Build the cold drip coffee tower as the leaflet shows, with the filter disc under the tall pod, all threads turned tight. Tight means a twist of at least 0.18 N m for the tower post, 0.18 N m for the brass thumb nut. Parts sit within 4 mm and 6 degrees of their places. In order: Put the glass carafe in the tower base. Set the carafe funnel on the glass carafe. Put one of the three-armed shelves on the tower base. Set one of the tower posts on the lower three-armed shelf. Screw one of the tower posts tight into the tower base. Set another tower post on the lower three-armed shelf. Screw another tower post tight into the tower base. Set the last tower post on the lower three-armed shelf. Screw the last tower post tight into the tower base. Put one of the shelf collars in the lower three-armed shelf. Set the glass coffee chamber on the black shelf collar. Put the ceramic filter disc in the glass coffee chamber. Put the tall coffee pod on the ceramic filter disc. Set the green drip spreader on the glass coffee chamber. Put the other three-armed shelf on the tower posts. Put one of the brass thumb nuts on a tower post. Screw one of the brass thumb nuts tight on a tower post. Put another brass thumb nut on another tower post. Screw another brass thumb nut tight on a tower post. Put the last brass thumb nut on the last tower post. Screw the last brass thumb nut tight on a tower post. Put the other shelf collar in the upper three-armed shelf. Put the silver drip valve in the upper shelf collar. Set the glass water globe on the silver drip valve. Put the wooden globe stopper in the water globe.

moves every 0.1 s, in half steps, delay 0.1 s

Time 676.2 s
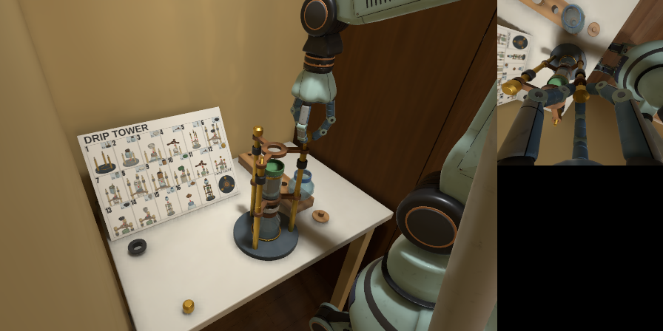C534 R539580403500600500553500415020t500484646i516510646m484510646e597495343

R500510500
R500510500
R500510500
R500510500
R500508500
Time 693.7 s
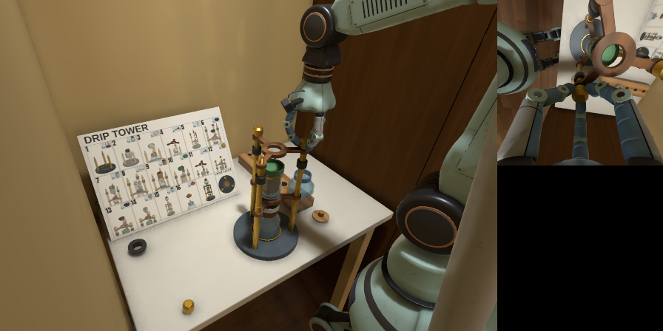C534 R539585403499600500486500599020t500482646i515509646m485510646e597495344

R501498498500612500500
R501500498500614500500
R500500500500612500500
R500500500500614500500
R501500498500612500500
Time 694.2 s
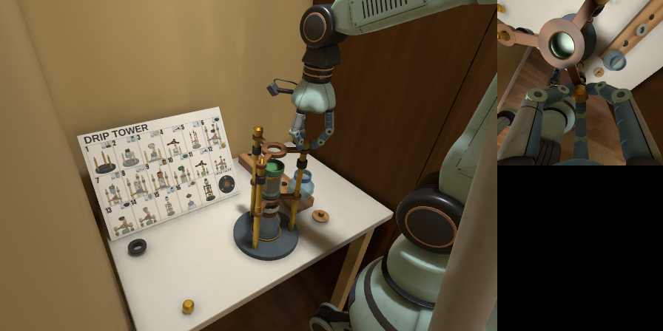C534 R539585403499600500580501560020t500482646i515509646m485510646e597495344

R501498498500612500500
R500500500500614500500t500513494i484493492m514489492
R500500500500614500500
R501498498500606500500
R501500498500566500500
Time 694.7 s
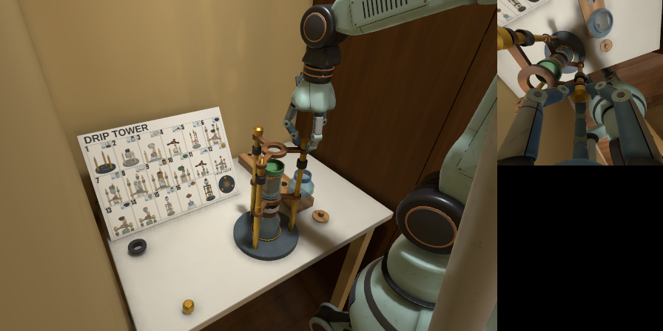C534 R539585403499600500591501459020t500482646i515509646m485510646e597495344

R500500500500524500500
hold
hold
R500500500500494500500t500510495i489494494m511492494
R500498500500488500500t500503498i496498498m504497498
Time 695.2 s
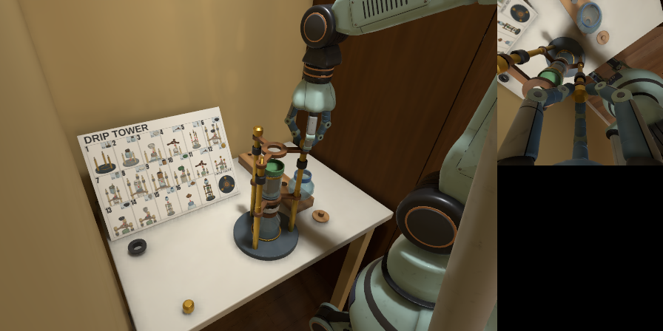C534 R539585403499600500582501442020t500482646i515509646m484509646e597495344

R500498500500478500500t500499500i501500500m499501500
R500500500500462500500t500497500i503501500m498502500
R500500500500432500500t500496500i504502500m497502500
R500500500500404500500m498502500
R500500500500392500500i502501500
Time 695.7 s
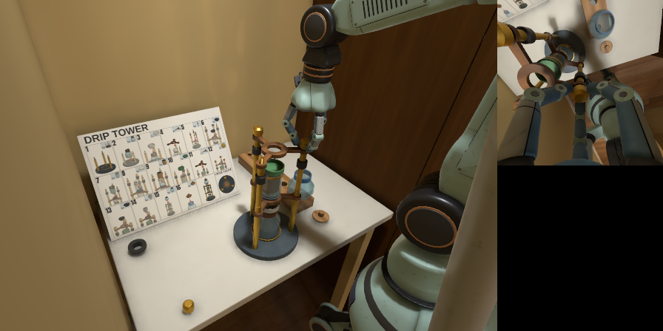C534 R539585403499600500598501481027t500478646i518511646m481511647e597495344

R500500500500390500500t500499500m499501500
R500500500502392501500i501500500
R500500500502392501500
R500500500500390500500m499500500
R500500500500390500500
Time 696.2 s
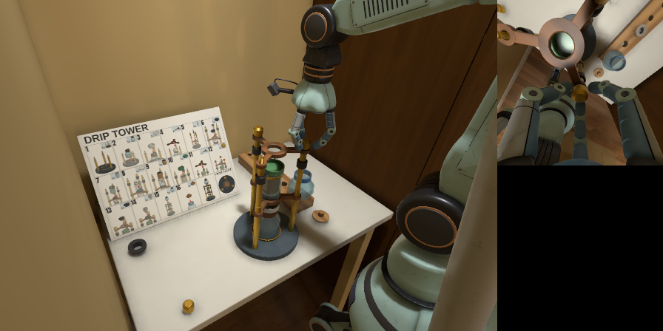C534 R539585403499600500566501575030t500477646i520512646m480512647e597495344

R500500500500388500500
R500500500500390500500
R500500500500392500500
R500500500500390500500
R500500500502388501500
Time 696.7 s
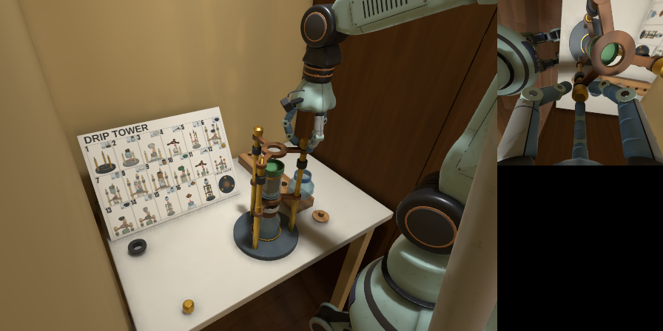C534 R539585403499600500467500594031t500477646i520512646m479512647e597495344

R500500500502392501500i501500501
R500500500501390498500
R500500500501390498500
R500500500500392500500
R500500500500392500500
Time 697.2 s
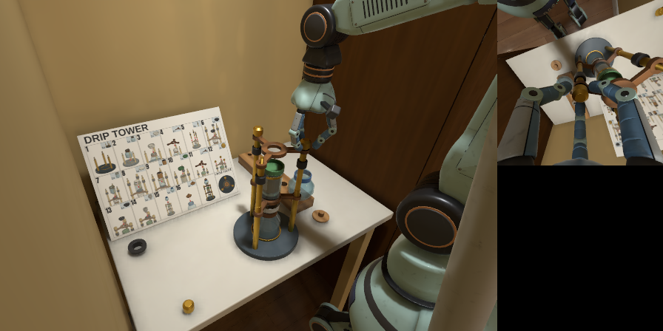C534 R539585403499600500402499518032t500477646i521512647m479512647e597495344

R500500500500390500500
R500500500500398500500
R500500500502438501500
R500500500502478501500
hold
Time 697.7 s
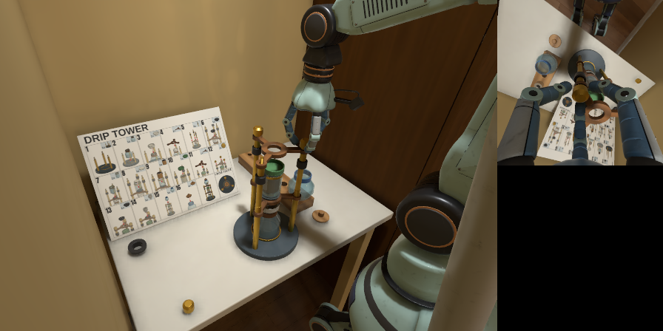C534 R539585403498600500419499442032t500477646i521512647m479512647e597495344

hold
R500500500500504500500t500505500i495497500m505497500
R500500500500510500500
R500500500500516500500t500505500i494497499
R500500500498522499500t500505500i494497499m505497499
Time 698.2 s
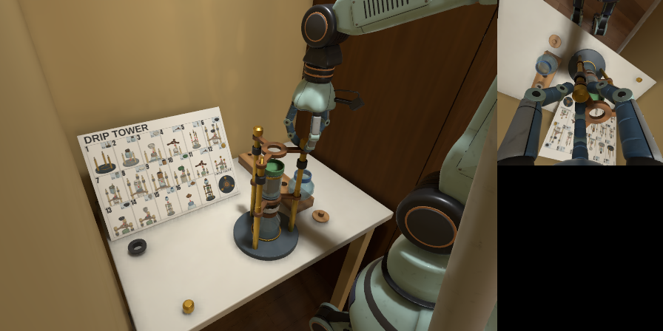C534 R539585403498600500416499446024t500481647i517510647m483510647e597495343

R500500500498532499500t500504498i493496497m506496497
R500500500500546500500t500512494i484491491m516490491
R500500500500572500500t500519489i475486483m524485483
R500500500500596500500t500520489i473486482m526484482
R500500500500608500500
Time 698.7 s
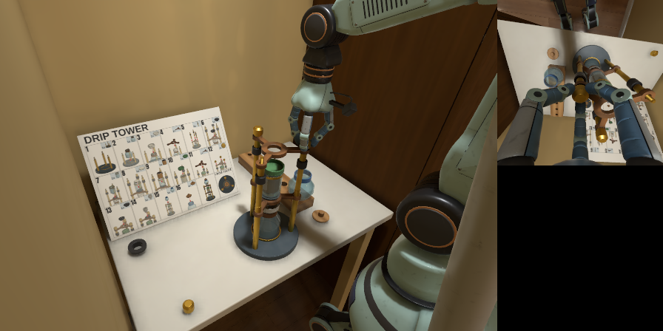C534 R539585403499600500400499492019t500483646i516508646m485509646e597495344

R500498500500610500500m524485483
R500498500500608500500
R500498500499612502500m524484483
R500498500499612502500
R499498502498604499500
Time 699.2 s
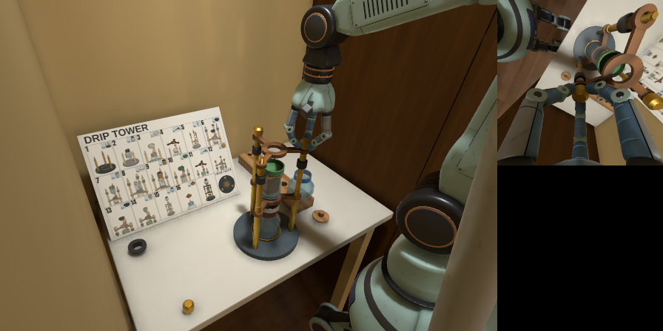C534 R539585403499600500444499583019t500483646i516508646m485509646e597495344

R499500502498578499500
R500500500500552500500
R500500500502540501500
R500500500500538500500
R500500500500536500500
